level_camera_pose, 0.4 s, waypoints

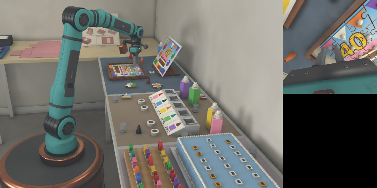R -25 661 1993, 0 100 0, -35 0 -94, 27. Base. Camera 710, 1 41 91, 100 -2 0
R494665748500600500465500406027 B500500500

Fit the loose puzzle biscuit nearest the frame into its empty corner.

R493656730500600500465500406027
